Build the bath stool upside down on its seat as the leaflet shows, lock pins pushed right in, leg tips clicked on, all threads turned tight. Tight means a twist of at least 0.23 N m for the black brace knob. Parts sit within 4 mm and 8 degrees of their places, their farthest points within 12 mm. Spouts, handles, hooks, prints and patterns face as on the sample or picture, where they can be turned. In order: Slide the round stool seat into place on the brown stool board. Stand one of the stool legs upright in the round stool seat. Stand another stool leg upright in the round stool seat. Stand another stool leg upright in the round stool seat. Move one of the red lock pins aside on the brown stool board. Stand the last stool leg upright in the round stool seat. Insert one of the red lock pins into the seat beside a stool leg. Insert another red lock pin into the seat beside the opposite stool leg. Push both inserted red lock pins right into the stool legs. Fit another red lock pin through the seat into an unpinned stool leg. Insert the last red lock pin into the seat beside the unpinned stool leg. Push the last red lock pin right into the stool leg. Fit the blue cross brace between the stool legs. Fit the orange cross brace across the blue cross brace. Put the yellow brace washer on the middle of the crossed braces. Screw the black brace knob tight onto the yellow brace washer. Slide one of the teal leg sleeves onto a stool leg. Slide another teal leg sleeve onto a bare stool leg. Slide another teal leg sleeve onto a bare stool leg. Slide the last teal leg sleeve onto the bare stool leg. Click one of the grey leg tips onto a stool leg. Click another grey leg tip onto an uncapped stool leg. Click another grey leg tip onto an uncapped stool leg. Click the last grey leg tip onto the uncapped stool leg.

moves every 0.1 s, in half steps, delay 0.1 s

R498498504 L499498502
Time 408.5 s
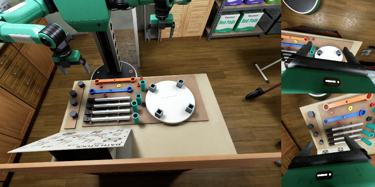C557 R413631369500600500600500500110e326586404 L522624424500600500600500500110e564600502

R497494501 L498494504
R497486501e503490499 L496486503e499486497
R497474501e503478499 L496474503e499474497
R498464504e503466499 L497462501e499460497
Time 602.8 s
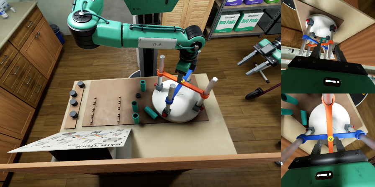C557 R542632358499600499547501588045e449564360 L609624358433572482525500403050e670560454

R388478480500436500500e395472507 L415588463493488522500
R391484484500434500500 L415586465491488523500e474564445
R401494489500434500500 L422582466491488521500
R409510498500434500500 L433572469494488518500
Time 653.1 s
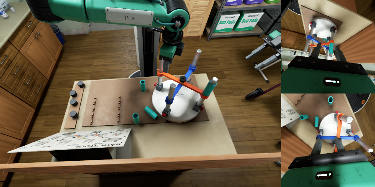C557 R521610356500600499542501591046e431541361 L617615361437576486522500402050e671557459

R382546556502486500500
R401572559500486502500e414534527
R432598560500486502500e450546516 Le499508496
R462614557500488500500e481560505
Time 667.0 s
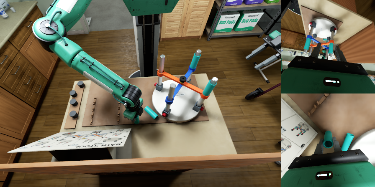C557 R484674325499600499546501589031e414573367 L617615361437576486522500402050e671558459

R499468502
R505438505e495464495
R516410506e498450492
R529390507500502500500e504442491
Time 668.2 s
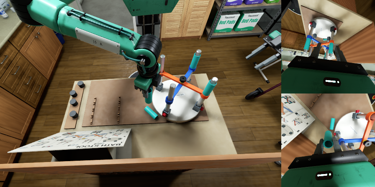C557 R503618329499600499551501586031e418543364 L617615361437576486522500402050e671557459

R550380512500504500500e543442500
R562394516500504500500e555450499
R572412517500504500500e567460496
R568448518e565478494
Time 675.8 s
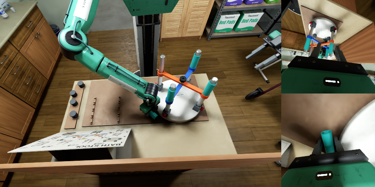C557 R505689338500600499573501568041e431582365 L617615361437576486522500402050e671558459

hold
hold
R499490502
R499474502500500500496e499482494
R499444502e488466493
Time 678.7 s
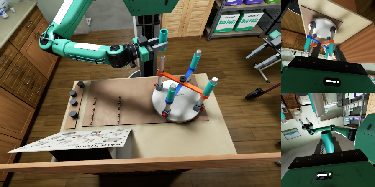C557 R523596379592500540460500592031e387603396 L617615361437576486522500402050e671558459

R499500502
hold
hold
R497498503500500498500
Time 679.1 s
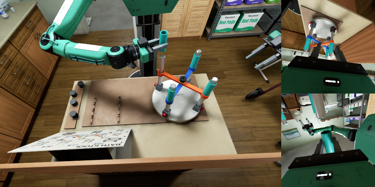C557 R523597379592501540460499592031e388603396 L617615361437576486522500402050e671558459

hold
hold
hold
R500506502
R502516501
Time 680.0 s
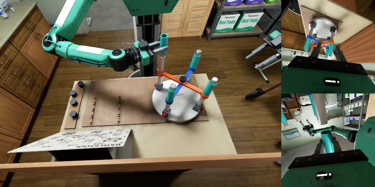C557 R524601379592500540460500592031e389606397 L617615361437576486522500402050e671558459

R501510504
hold
hold
hold
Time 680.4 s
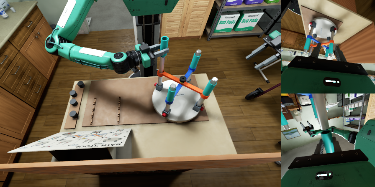C557 R525604380592499540460500592031e390608398 L617615361437576486522500402050e671558459

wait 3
R496506501
R496514501500500502500
R496520501e502502501
R497524503e503506503
R499540502e506516509
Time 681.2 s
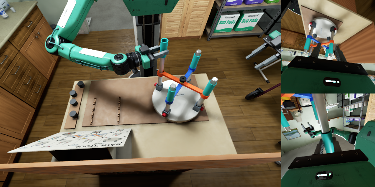C557 R524606379592500540460500592031e390609399 L617614361437576486522500402050e671558459

R498554500e509524512
R498562500e512526516
R498568500e512528516
R498568500e514528515
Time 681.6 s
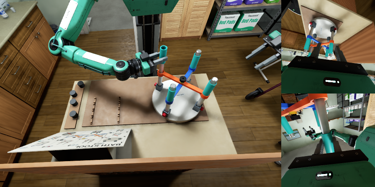C557 R524617379592500540460499592031e391613401 L617615361437576486522500402050e671558459

R498564500e516526515
R499552502e513520511
R499538502e510514508
R497520503e507508502
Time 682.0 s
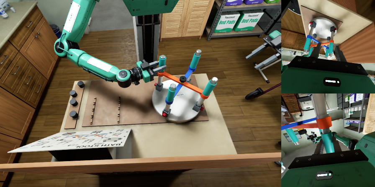C557 R524631379592500540460500592031e394618405 L617614361437576486522500402050e671558459

Re504502499
R498500500
hold
R498500500500500500523
hold
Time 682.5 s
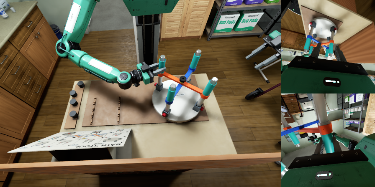C557 R524633379592500540460499592031e395619405 L617615361437576486522500402050e671558459

hold
hold
R497498503
R483498498
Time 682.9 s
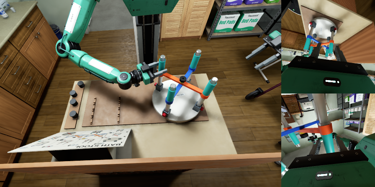C557 R524633379592500540460499592054e395619405 L617615361437576486522500402050e671558459

R467498492
R444500481500502502500
R423506473499504506500e455468511
R403518466501508520500e437446511
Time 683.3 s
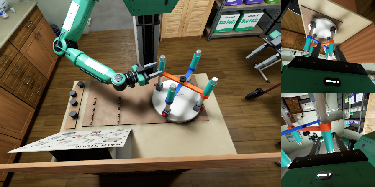C557 R516634376592501539461499592054e391618407 L617615361437576486522500402050e671558459

R390528461500514535500e425430514
R381536459501518545500e422420519
R373540459502520549500e427414520
R371542460502522551500e437416520
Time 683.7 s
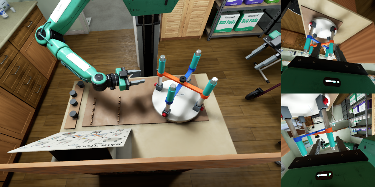C557 R493640367592525529473489596054e376604410 L617614361437576486522500402050e671558459

R368542458502522551500e446422522
R368540458500522551500e457430519
R368540456500522551500e465438519
R366540457502522551500e475448514
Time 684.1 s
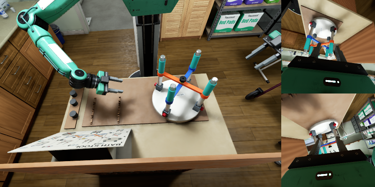C557 R465649358580558515494482598054e364587416 L617615361437577486522500402050e671558459

R364540459502520551500
R362540460503520553500
R362538460501522553500
R362538460500522551500
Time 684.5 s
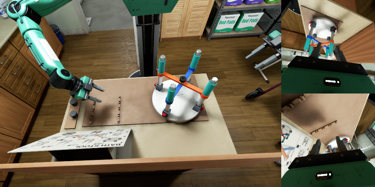C557 R436658349555583506517482597054e359577419 L617614361437577486522500402050e671558459

R362536460500522551500e500486492
R363536462503522553500e506490482
R367536463502520551500e511498477
R387538468500516543500e514508474
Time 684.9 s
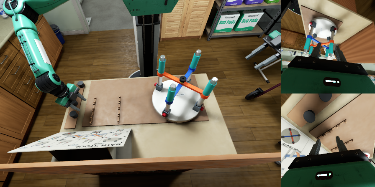C557 R406666340521598501537491592054e358574418 L617614361437577486522500402050e671558459

R410540477500514535500
R449538486501508520500
R483534496500502508500
R498522500
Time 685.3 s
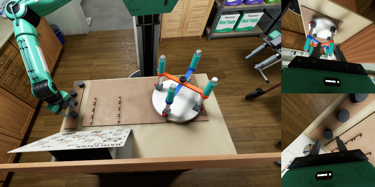C557 R390674336501600500546499589054e361576414 L617614361437577486522500402050e671558459

R500510502500500502500
hold
hold
hold
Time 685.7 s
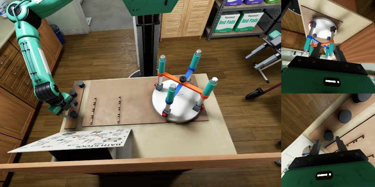C557 R390676336500600501546500589054e362577413 L617614361437577486522500402050e671558459

hold
hold
hold
R500498502
R502498501
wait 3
R497506505
R496516507
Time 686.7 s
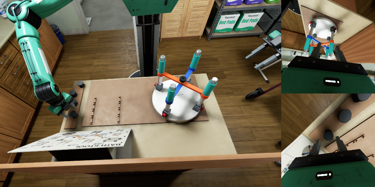C557 R391676335500600501546500589054e362577413 L617614361437577486522500402050e671558459

R496530509
R496536507
R497534505498502500500
R500526502
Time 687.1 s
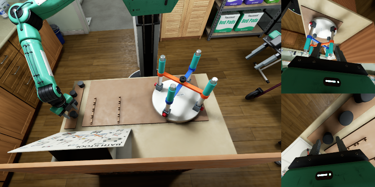C557 R390682337500600501546500589054e362580413 L617614361437577486522500402050e671558459

R500514500
hold
hold
hold
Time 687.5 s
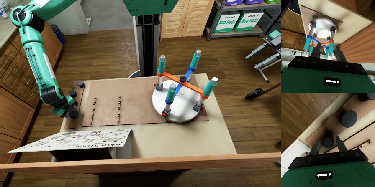C557 R390686337499600500547500589054e363581412 L617614361437577486522500402050e671558459

R500498502500500500460
R500498502500500500460
R500498502500500500461
hold
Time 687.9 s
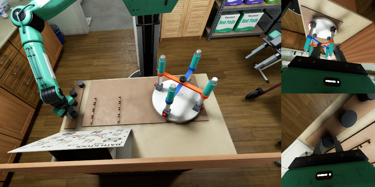C557 R390686337499600500547500589037e363581412 L617614361437577486522500402050e671558459

R500490502
R500476502
R512456507
R532436515500498500500
R563428524e489470505
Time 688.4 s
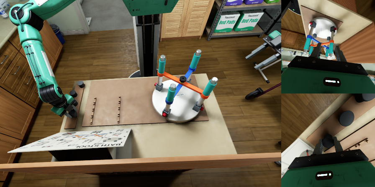C557 R391681337499600500547500588037e362579414 L617614361437577486522500402050e671558459

R591432535502498500500
R609436541502496500500
R615438542
R617438539500496498500
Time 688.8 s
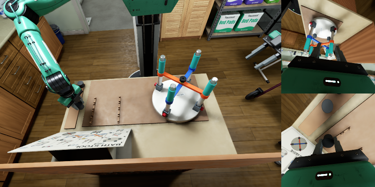C557 R408667343499600500545500589037e360574415 L617614361437577486522500402050e671558459

R618436535
R617438531502498500500e527500452
R619440524502496500500
R622438518
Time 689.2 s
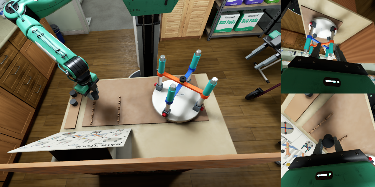C557 R433654350499600500543500590037e363574409 L617614361437577486522500402050e671558459

R620438512
R621438507500496500500
R622438503
R622438501500496498500e589496416
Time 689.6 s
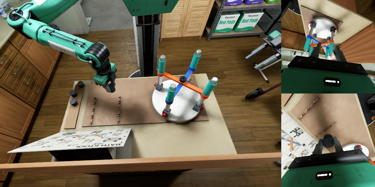C557 R458641353499600500541500591037e375576394 L617615361437577486522500402050e671558459

R620440502
R619440500502498500500
R620440501502496500500
R621438499
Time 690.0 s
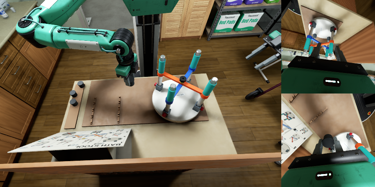C557 R484628352499600500539500592037e394575377 L617615361437577486522500402050e671558459

R619438500498496499500
R619440500e616470451
R620444495500498498500
R623448490500498500500
